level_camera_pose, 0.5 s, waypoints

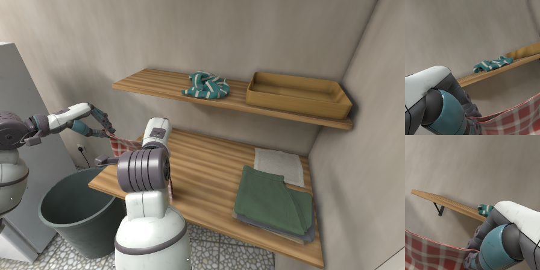R -136 376 494, -15 79 60, 19 -57 80, 0, tips 21 48 155, 30 65 156, 5 62 154. L -324 376 559, 51 78 37, -34 58 -74, 0, tips 22 -46 154, 31 -64 155, 6 -61 154. Base. Camera 1504, 1 57 82, 100 -2 0
R466594373485579560519443580000t500500500i500500500m500500500 L419594390551578537466558426000t500500500i500500500m500500500 B500500500

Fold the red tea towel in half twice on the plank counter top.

R466596373485579560519443580000t502522492i499484494m501496498 L419596390t502478492i498515494m501505498
